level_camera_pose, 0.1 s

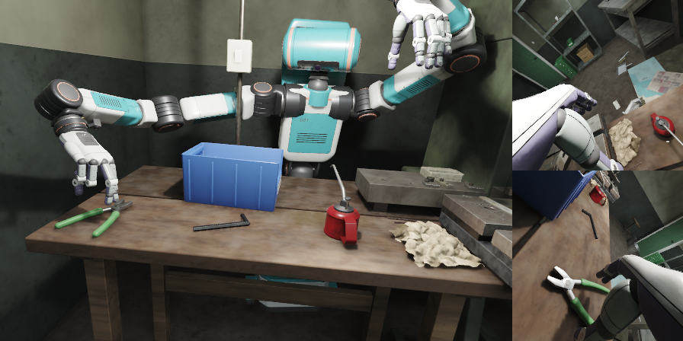R -341 261 619, -6 99 -15, 91 -1 -42, 87, tips 15 -3 122, 23 98 121, 6 98 123, -9 31 78, -18 32 70. L 303 -47 645, 0 100 0, -7 0 100, 93, tips 15 10 122, 21 -103 119, 4 -105 123, -13 -106 119, -28 -102 98. Camera 1036, 2 29 96, 100 -5 0
R415565405494599485591499458087t500500500i500500500m500500500r500500500l500500500 L576488411500600500493500600093t500500500i500500500m500500500r500500500l500500500

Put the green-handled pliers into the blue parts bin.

R416568404493598483594500465092t500497500i500502500m500502500r500500499l500501500
